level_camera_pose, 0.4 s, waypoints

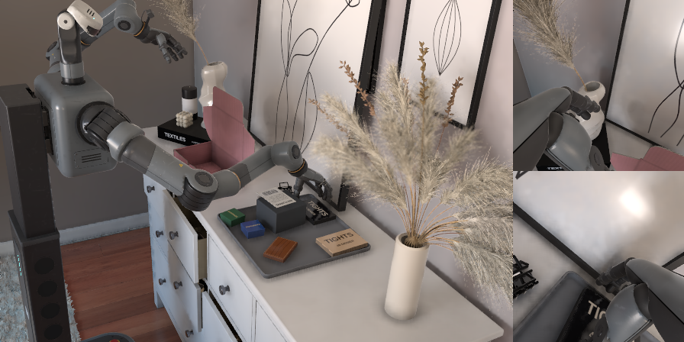R 201 922 1638, 1 100 -1, 88 -1 47, 94, tips 17 -8 123, 29 102 125, 6 102 125, -18 102 121. L -278 554 2004, 60 77 -22, -30 -4 -95, 96, tips 17 13 122, 29 -106 123, 6 -107 125, -18 -107 121. Base. Camera 1922, 1 45 89, 100 -3 0
R550731659501600499588499547094t500500500i500500500m500500500r500500500 L431639751560577478470496405096t500500500i500500500m500500500r500500500 B500500500

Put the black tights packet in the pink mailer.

R549734659501600499588499547094
